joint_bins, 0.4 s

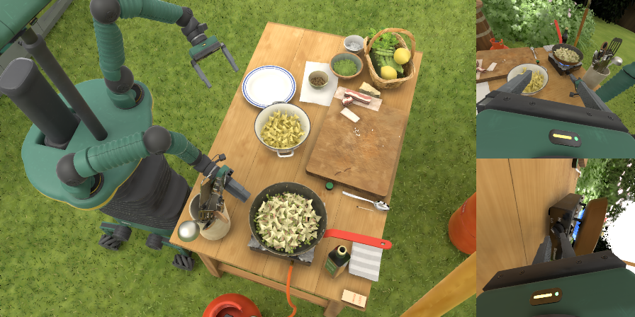R joints -26 73 15 99 54 -78 50, 600 -34 56, 89 -33 -31, 41 29 86, 23. L joints 40 6 -9 128 70 71 50, 445 293 363, 68 -56 -47, -64 -77 -1, 110. Torso joints 629. Base. Camera 879 -616 1572, -21 43 -88, 96 27 -9

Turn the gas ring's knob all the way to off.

129 135 122 114 126 135 74 53 128 128 128 128 128 128 128 255 128 128 128 128
